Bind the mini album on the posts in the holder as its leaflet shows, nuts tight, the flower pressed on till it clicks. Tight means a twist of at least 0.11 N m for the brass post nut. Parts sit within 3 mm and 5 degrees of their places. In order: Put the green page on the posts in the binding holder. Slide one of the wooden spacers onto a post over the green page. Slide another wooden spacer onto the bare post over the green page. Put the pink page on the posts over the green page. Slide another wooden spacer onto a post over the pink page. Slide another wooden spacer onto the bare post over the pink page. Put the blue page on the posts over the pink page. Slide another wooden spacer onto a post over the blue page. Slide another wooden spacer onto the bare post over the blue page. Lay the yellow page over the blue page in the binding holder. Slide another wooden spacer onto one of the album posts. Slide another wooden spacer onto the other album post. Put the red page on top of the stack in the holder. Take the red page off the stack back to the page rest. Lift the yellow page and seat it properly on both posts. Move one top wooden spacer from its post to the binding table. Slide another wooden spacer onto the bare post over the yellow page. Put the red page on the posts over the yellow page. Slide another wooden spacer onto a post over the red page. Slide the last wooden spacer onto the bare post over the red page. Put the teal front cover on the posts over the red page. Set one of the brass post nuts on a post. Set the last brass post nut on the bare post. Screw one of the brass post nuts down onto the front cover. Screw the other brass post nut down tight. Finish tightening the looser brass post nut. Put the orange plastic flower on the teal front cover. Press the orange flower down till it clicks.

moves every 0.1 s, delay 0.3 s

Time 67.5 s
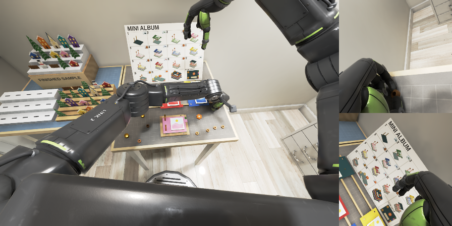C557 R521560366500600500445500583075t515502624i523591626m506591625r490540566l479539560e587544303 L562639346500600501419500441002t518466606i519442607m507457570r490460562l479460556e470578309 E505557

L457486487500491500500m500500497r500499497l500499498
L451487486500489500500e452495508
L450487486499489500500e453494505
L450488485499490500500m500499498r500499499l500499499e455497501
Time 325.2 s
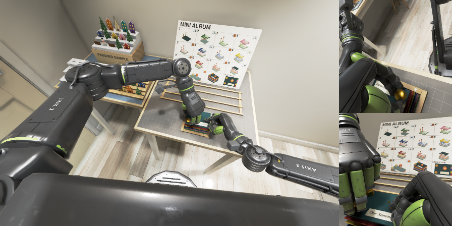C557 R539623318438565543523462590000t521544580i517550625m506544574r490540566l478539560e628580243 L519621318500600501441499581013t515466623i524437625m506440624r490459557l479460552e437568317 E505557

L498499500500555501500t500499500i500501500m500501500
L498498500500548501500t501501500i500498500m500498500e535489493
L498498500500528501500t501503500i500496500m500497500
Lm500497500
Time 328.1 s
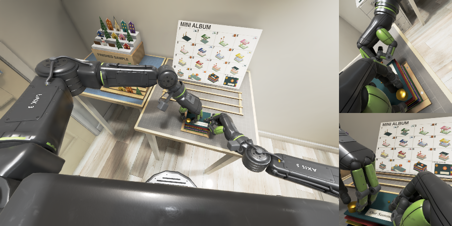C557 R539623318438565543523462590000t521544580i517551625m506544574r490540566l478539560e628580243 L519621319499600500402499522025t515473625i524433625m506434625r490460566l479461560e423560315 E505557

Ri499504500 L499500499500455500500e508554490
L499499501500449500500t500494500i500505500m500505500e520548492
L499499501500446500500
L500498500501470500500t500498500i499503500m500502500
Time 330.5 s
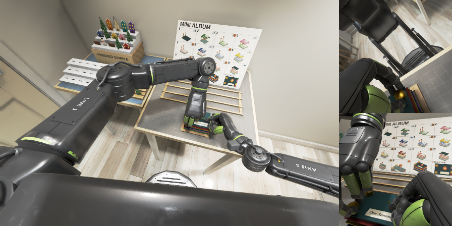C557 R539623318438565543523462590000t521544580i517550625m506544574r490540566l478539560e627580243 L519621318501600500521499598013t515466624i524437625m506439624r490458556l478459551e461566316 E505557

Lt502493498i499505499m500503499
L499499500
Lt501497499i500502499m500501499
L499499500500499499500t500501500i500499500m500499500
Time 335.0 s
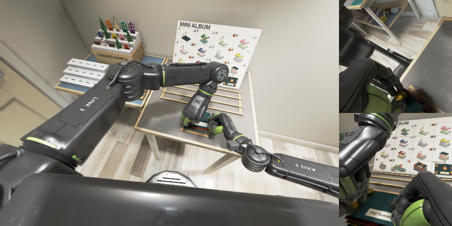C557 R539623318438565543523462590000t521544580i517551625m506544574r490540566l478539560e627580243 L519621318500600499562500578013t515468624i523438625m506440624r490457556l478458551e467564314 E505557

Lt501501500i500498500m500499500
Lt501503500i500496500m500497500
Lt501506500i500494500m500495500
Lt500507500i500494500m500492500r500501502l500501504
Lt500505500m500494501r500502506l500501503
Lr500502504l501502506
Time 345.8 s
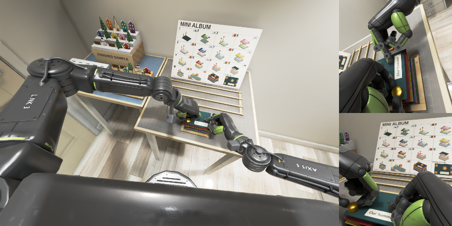C557 R539623318438565543523462590000t521544580i517550625m506544574r490540566l478539560e628580242 L518625319500600500401500488005t518466606i518436607m506457571r490460563l479461557e420561314 E505557

L500500499500527500500t500491496i502510496m500500497l500500498
L500500498500527500500t501490495i502512494m500500497r500499497l500499498
L499500497500527500500t501488493i503514493m500500497l500499498
L499501496500527500500t501486493i503515492m500499498l500499498
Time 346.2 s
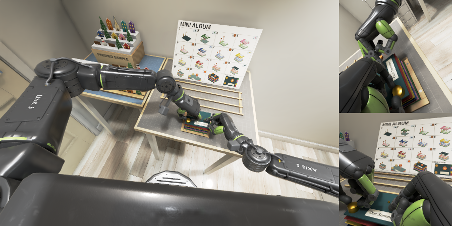C557 R539623318438565543523462590000t521544580i517550625m506544574r490540566l478539560e628580242 L519625320500600500403500526005t518466605i518436607m506456567r490460559l479460554e423562315 E505557

L499501497500528500500t501485492i503517491m500499498r499499499
Ri498506501 L498501497500528501500e525501503
L497501497500527501500m500499499r499499499
L497501497501527501500i504517490r500499499
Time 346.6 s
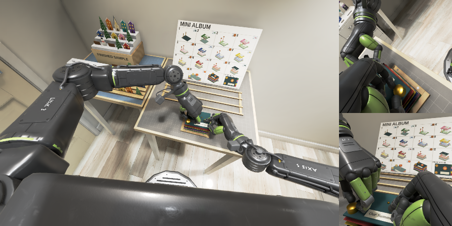C557 R539623318438565543523462590000t521544580i517549625m506544574r490540566l478539560e627580242 L520625319501600500421501562004t518465605i518436608m506456564r490459557l478459552e430567315 E505557

Ri498506501 L496501497501528501500
L496501497501528501500t501487492i504516490
Ri498506501 L495501498500520501500t500493497i501508496
L494502499500509501500t501500500i498500500
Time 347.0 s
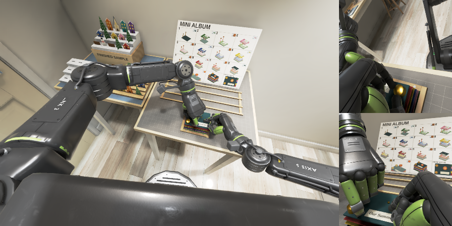C557 R539623318438565543523462590000t521544580i517549625m506544574r490540566l478539560e627580242 L520625319501600500453501588004t519464606i518436608m506455562r490458556l478459551e440568317 E505557

Ri498506501 Lt502502501i495498500
Ri498506501 L495501500t503504501i499495500
L497501500501500501500t500506500i499495500m500501503r500502502l500501502
Lt499508500i499496499m500502507r500501504l500501503
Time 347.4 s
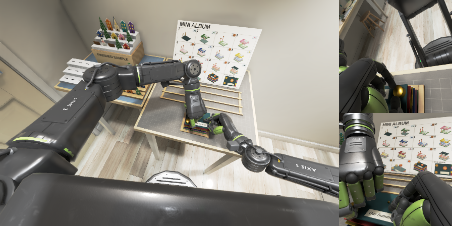C557 R538623318438565543523462590000t521544580i517550625m506544574r490540566l478539560e627580243 L520625318501600499475501597005t517465606i518436608m506455562r490458556l478459551e448568317 E505557

L500499500t499506500i500499499m500502507
Li500501500m500501507r500501506l501501506
L498499500501487500500t499502500i500500501m500500505r500501505e486497501
L498499501501465500500i500499500r500501504
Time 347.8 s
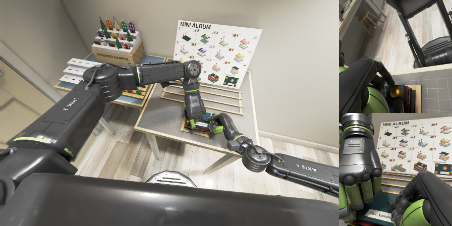C557 R539623318438565543523462590000t521544580i517550625m506544574r490540566l478539560e628580243 L520626318500600500475500597013t518472606i517430608m506456566r490459558l478459553e449568317 E505557

L497499502500452499500r500500502e454498499
Ri498506501 L497499501500449499500t500501500r500500502l500500501
L498498500500462499500m500500501
L499498499499483499500
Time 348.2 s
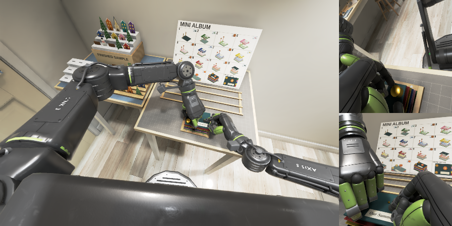C557 R539623318438565543523462590000t521544580i517550625m506544574r490540566l478539560e627580243 L519626319499600501444499583017t517476606i517430608m506457573r490460565l479461559e442568317 E505557

hold
hold
L499499499501500499500
hold
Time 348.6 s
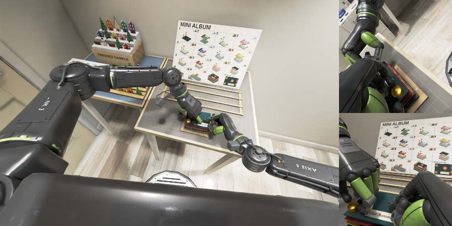C557 R539623318438565543523462590000t521544580i517550625m506544574r490540566l478539560e628580243 L519626319500600500414500551018t517476606i517430608m506457574r490460566l479461560e429566316 E505557

hold
L499500499
Lt500495500i500505500
hold
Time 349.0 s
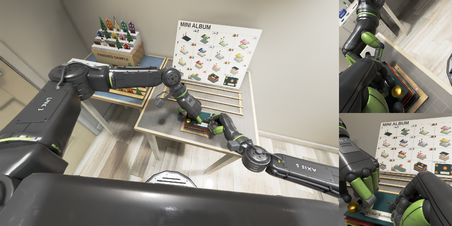C557 R539623318438565543523462590000t521544580i517550625m506544574r490540566l478539560e628580243 L519626319500600500414500551018t517476606i517430608m506457574r490460566l479461560e428566316 E505557

Lt501496500i501505500
Li501505500
Lt500499500i500499500
Lt500498500i500499500
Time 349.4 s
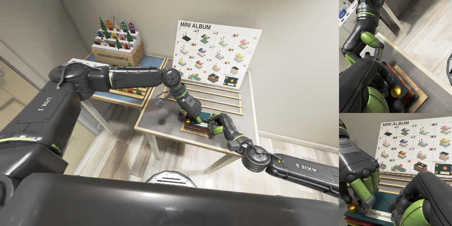C557 R539623318438565543523462590000t521544580i517550625m506544574r490540566l478539560e628580243 L519626319500600500414500551013t517473607i517433608m506457574r490460566l479461560e428567316 E505557

Lt500497500
Lt500497500
Lt500497500
hold
Lt500498500
hold
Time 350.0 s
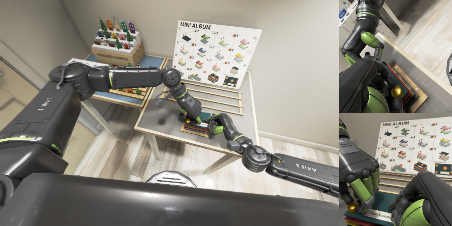C557 R539623318438565543523462590000t521544580i517550625m506544574r490540566l478539560e628580243 L519626319500600500414500551008t517468607i518433608m506457574r490460566l479461560e428567316 E505557

Lt500500498i500504498
Lt501494496i501509496m500500497r500500497l500500498
Ll501500497
Li501508497m500500497r500500497
L499499499500504500500t501494497m500500497r500500497l501499497
L499499499500513500500t501493497i502508497m500500497r500500497
L499499499500519500500i502509496m500500497r500500497l500500498
L499500499500520500500t500492496i502510495m500500497r500500497l500500498e518500503
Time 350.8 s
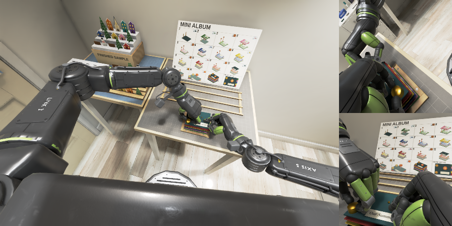C557 R539623318438565543523462590000t521544580i517550625m506544574r490540566l478539560e628580243 L519626319500600500414500551005t518466605i518436607m506457571r490460563l479461557e428567316 E505557

L499500499500520500500t500491496i502511495m500500497l500500498
L499500498501521500500t500489495i502513494m500500497r500499498l500499498
Ri499506501 L498500498501521500500t501488494i503515493m500500497r500499498l500499498
L498500498500521501500t500486492i503516491m500499498
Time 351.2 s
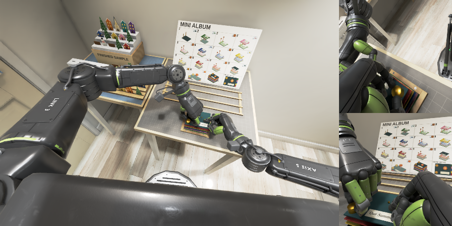C557 R539623318438565543523462590000t521544580i517550625m506544574r490540566l478539560e628580243 L520625319501600500429500570005t519466605i518436607m506457567r490460560l479460554e434567316 E505557

L497501497500521501500t501485492i504517490r500499499l500499499
L497501497500521500500i504518489m500499499
L496501497500516501500t500492496i500510495
L495501499t502500500i495502499m500501500r500501500l500501500
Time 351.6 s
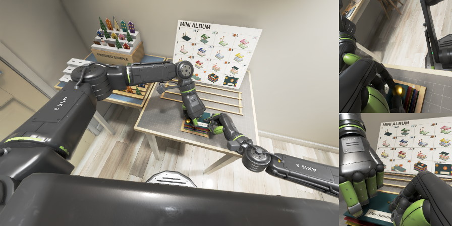C557 R539623318438565543523462590000t521544580i517550625m506544574r490540566l478539560e627580243 L520625319501600501454500589004t519465605i517436608m506456564r490459557l478459552e442568317 E505557

L497501500501502500500t504502501i499498500m500501501
Lt503504501i499495500
Lt501505501i499495500
Ri498506501
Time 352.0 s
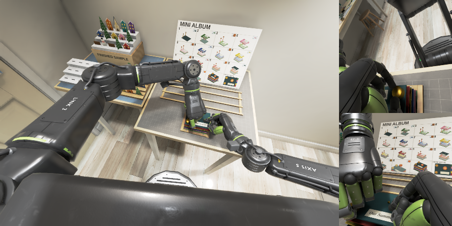C557 R539623318438565543523462590000t521544580i517550625m506544574r490540566l478539560e627580243 L520625318501600500474500597005t515466605i518436608m506455563r490459557l478458551e448568317 E505557

L499499499500500500500t500503500i500499500m500500503r500501502l501501502
Lt500503500i500501500m500500506r500499505l501501505
L499499500500488500500t499505500i500499499m500500506r500500505e490497501
L499499501500467500500m500500506r500501503l500501503
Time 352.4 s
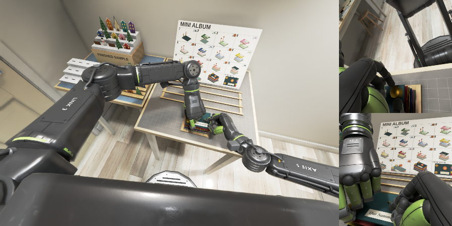C557 R539623318438565543523462590000t521544580i517550625m506544574r490540566l478539560e628580243 L520625318501600501475500597011t518470606i517431608m506456564r491460557l478459551e448568317 E505557

L498499501500453499500i500499500m500500504r499499503l500500502e456499499
L497499501500449499500m500500503r499499504l500500502
L497498500499460499500
L499498499499481498500r500500502l500500502
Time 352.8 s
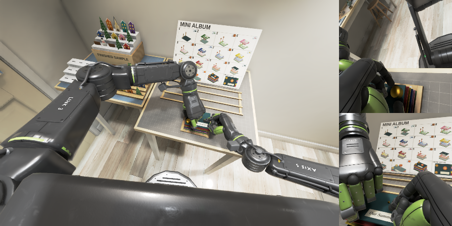C557 R539623318438565543523462590000t521544580i517550625m506544574r490540566l478539560e627580243 L519626318500600501454499589017t517475606i517430607m506457571r491460562l479460556e442568317 E505557

L500499499500495499500
Ri499505501
hold
Lt500495500i500505500
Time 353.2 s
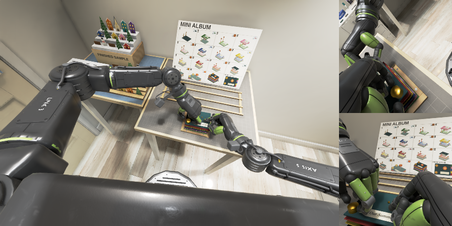C557 R539623318438565543523462590000t521544580i517551625m506544574r490540566l478539560e628580243 L519626319501600500414500551018t517476607i517430608m506457574r490459566l478460559e428567316 E505557

hold
Li501505500
L499499500i501505500
L499499500500505500500t500499500i500501500
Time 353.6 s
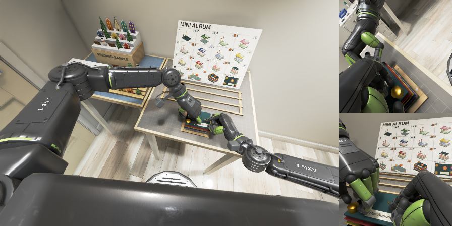C557 R539623318438565543523462590000t521544580i517550625m506544574r490540566l478539560e628580243 L519626319500600500414500551016t517475607i517431608m506457574r490459566l478460559e428567315 E505557

L499499499500514501500t501498500e512500502
L499499499500519501500t501497500i500499499
L500499499500520500500t500497500i500500499
L500500499500520500500t500497500
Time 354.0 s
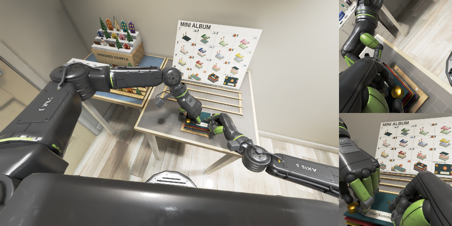C557 R539623318438565543523462590000t521544580i517550625m506544574r490540566l478539560e628580243 L519626319500600500417500556010t517471607i517435609m506457574r490459566l478460559e428567316 E505557

L500499499500521500500t500497500
L500499499500521500500
L499499499500520500500e521497502
L499499498500520500500t500498498i501505498m500500499r500500499l501500499
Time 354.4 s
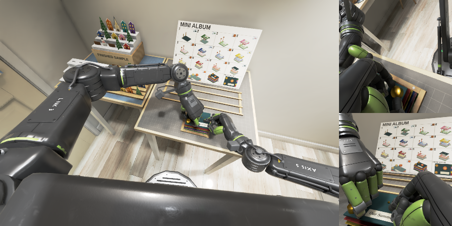C557 R539623318438565543523462590000t521544580i517550625m506544574r490540566l478539560e628580243 L520626319500600500438500578007t518467607i517434608m506457574r490459566l478460559e436568316 E505557

L500499498500520500500t501494495i502510496m500500497r500500497l501500498
L500499499500515500500t500497498i501505498m500500499r500500499l500500499
L499500499500507501500t500500501i500498501m500500501r500500501l499500501
Lt499502502i499496501m500500502
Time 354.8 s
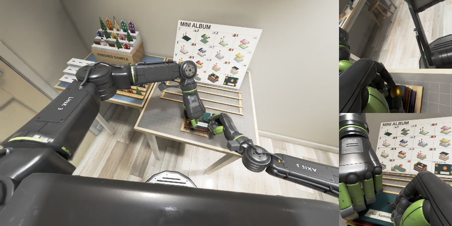C557 R539623318438565543523462590000t521544580i517550625m506544574r490540566l478539560e628580243 L520625318500600500462500592006t518466607i517434608m506457574r490459566l478460559e444567317 E505557

L498500500501500500500t499504502i499495500l500500501
hold
Lt500504501i500499500
Lt500503499i500501500
